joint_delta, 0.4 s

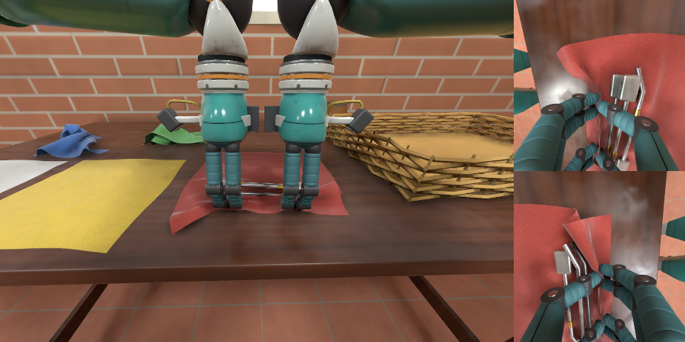R joints 92 45 -71 111 84 -89 -93, 402 -54 15, -9 1 -100, -100 4 9, 0, tips 0 -6 143, 12 7 145, -12 7 145. L joints 96 43 -75 108 -94 86 84, 405 39 14, -10 0 -100, 99 -3 -10, 0, tips 0 6 142, 12 -8 144, -12 -8 144. Torso joints 419. Base. Head 0 29. Camera 191 0 177, 88 0 -48, 0 -100 0

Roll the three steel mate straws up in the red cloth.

R512503510492516490492500t500506498i500495498m500495499 L513503511493516512493500t500495498i500505499m500505498 B500500500
